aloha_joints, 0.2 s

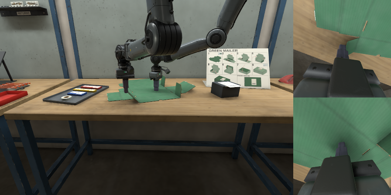R joints 13 -4 -37 64 -18 -76 18, 405 11 15, 0 0 -100, 58 -81 0, 0. L joints -20 0 -1 107 15 -86 -23, 308 260 69, 0 1 -100, -16 -99 -1, 0. Torso joints 667. Base. Camera -485 511 323, 85 -40 -34, -44 -90 -2
[-0.358, -0.004, -0.017, 1.866, 0.258, -1.505, -0.403, 0.00, 0.223, -0.072, -0.637, 1.119, -0.309, -1.331, 0.313, 0.00, 0.667, 0.000, 0.000, 0.000]

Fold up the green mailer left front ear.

[-0.370, 0.024, -0.085, 1.912, 0.282, -1.540, -0.355, 0.00, 0.225, -0.071, -0.644, 1.097, -0.303, -1.308, 0.313, 0.00, 0.666, 0.000, 0.000, 0.000]
